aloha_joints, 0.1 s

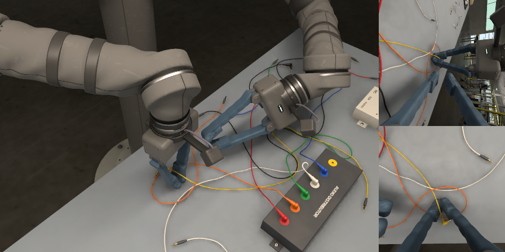R joints 86 20 -101 85 114 -91 59, 561 -52 12, 2 1 -100, 56 -83 0, 0. L joints 38 34 -41 91 126 -76 29, 537 35 66, 0 -91 -42, -31 -40 87, 14. Camera 923 -160 594, -62 23 -75, 36 93 0
[0.656, 0.590, -0.715, 1.586, 2.199, -1.334, 0.514, 0.11, 1.500, 0.347, -1.761, 1.477, 1.984, -1.591, 1.025, 0.00]

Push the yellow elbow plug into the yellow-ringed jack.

[0.656, 0.590, -0.715, 1.586, 2.199, -1.334, 0.514, 0.11, 1.501, 0.347, -1.761, 1.477, 1.984, -1.590, 1.025, 0.02]
